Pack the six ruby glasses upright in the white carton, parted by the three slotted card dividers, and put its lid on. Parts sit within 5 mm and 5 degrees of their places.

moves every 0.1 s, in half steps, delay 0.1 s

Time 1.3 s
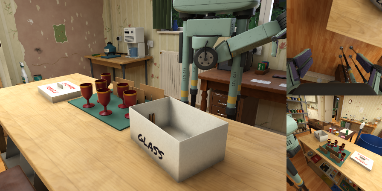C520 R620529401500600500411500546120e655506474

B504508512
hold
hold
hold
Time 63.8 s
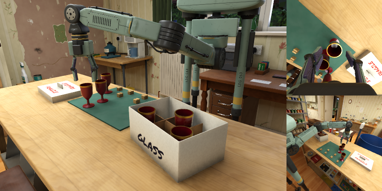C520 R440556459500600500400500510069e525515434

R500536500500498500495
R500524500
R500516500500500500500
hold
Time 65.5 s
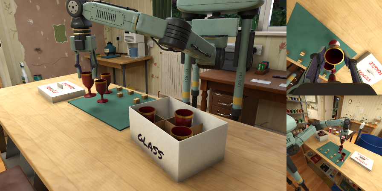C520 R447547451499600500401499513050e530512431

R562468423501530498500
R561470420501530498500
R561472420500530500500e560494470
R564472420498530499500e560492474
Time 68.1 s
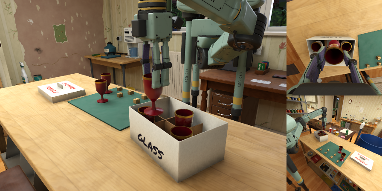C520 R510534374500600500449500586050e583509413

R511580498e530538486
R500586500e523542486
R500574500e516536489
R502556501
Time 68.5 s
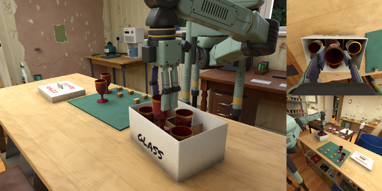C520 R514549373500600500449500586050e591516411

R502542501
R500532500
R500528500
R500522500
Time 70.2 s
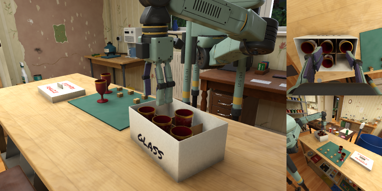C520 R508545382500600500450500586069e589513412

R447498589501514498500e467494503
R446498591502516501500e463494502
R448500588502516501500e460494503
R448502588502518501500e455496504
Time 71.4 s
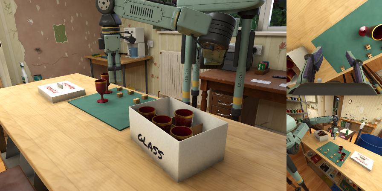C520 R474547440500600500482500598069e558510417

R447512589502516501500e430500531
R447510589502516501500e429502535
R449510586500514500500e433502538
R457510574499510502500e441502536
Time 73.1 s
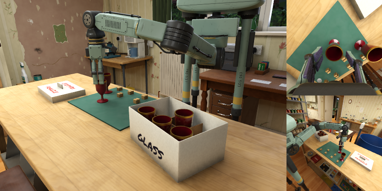C520 R453559473500600500499500600069e531514429

R500516500e501502498
hold
hold
hold
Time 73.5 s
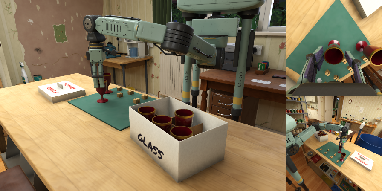C520 R453562473500600500499500600064e531515428

R500500500500500500482
hold
hold
hold
hold
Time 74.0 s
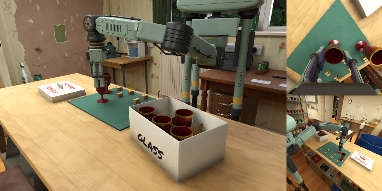C520 R453562473500600500499500600050e531515428

hold
R500500500500500500495
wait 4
R500466500
R504434493
R526430471e529464495
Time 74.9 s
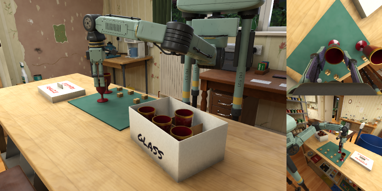C520 R453559473500600500499500600050e531514429

R548440445500502500500
R562456430500506500500
R568468425501508498500
R569474423501508498500e577498462
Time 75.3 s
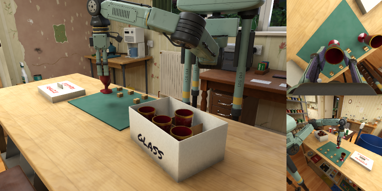C520 R462546463499600500501500600050e541508424

R570474421499510497500e578496467
R569474423498510499500e572500473
R568476425500510500500e574506474
R570476421501510498500e575508477
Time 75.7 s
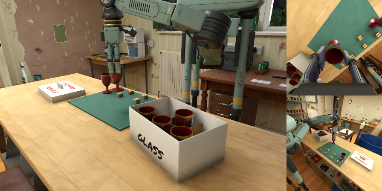C520 R477541446500600500508500600050e558508417

R571478420499510497500e575504484
R569482423498508499500e581484496
R570482421498508499500e582484498
R571484420500510500500e572500496
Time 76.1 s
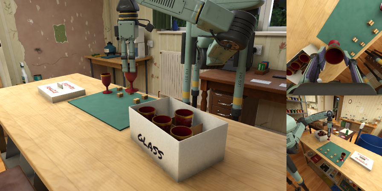C520 R493536429500600500515500599050e576508414

R568488420500510500500e568498501
R569490419498508499500e574488510
R568492425498508499500e561494509
R560496434e548508503
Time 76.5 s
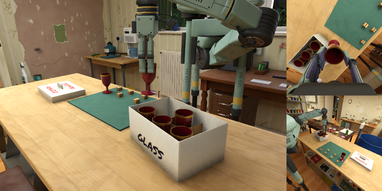C520 R508533412500600500522500598050e592507414

R550498444e535510501
R532498466e523498505
R516498482e516488508
R505498492e508482510
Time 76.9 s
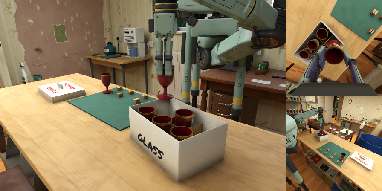C520 R519533400500600500524500597050e601508415

R502500497500502500500e506482509
Re506490506
R500500500500500500500
R500500500
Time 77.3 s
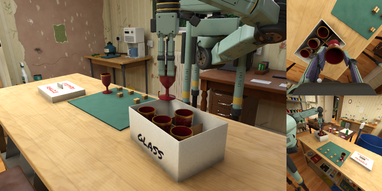C520 R520532399500600500525500597050e602505417

hold
hold
R501534503
R502570501
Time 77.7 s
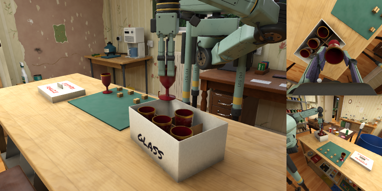C520 R520533399500600500524500597050e602505417

R503592499e520542487
R500594500e518538490
R499578502
R500558500
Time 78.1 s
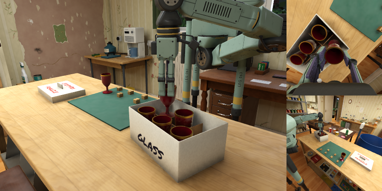C520 R520550399500600500524500597050e606513415

R500540500
R500536500
R500524500
R500512500
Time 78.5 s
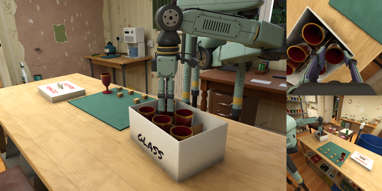C520 R520561399500600500524500597050e607519413

R500504500
hold
hold
R500502500500500500510
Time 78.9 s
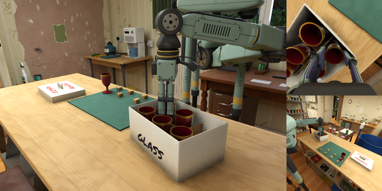C520 R520563399500600500524500597050e608520413

R500502500500500500508
hold
hold
R502480501
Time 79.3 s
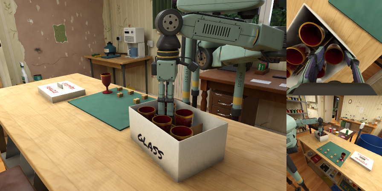C520 R520563399500600500524500597058e608521413

R499446502e495466508
R492422512500500500511
R482414529
R467436550500506500500
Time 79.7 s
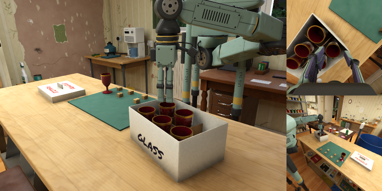C520 R519551401500600500524500597059e606515414

R454470575500514500500e457474501
R444498590500524500500e452484497
R442508593500532500500e444492495
R441508595500536500500e435496494
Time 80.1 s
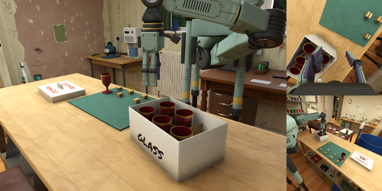C520 R509545417500600500537500593069e597509414

R442508596500538500500e428496497
R441508595502538501500e423496500
R443508592502536501500e421498504
R441508595502536501500e416498508
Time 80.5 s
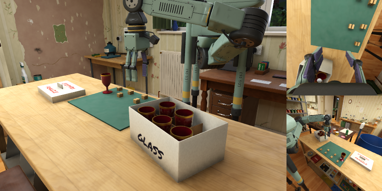C520 R496546438500600500562500579069e582508414

R443508592500536500500e415498514
R442508593500538500500e411498519
R441506595502536501500e410500525
R441506595502536501500e409500529
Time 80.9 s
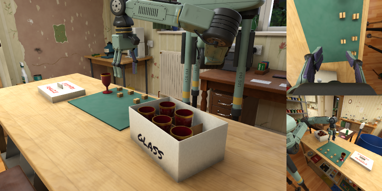C520 R483548458501600499581500559069e563507416

R441508595502538501500e408502536
R441508595502538501500e411504542
R443508592502536501500e414506549
R442506593501536503500e415506554
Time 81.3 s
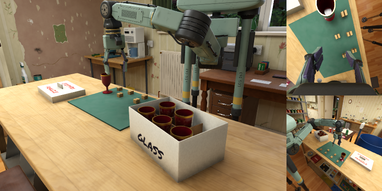C520 R470550479501600500594499535069e543507424

R442508593499534502500e416508560
R446508587499528502500e428506560
R454506575502516501500e442502556
R466504552
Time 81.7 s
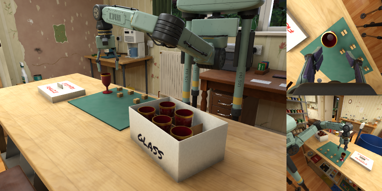C520 R458551498501600500599499512069e525508437

R480502530
R491502513
hold
R500500500
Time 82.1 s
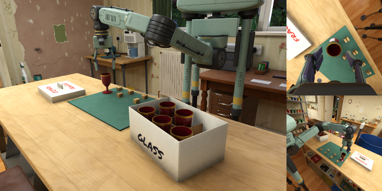C520 R454552504500600500599500512069e519509443

hold
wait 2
R499522502
R499542502
R498546499
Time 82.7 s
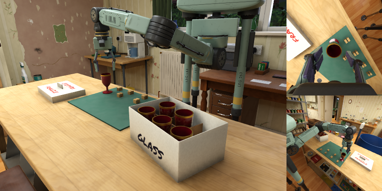C520 R454555504500600500599500512069e518510443

R498536499500500500495e499510494
R500524500
R500514500
hold
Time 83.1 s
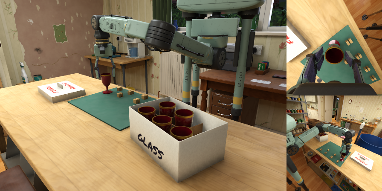C520 R454562504500600500599500512064e518513442

hold
R500498500499500502483
hold
R500500500
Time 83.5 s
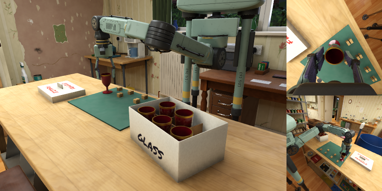C520 R454562504500600500599500512057e518513441

hold
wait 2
R501466498501500498495
R505434492
R523426465e530466486
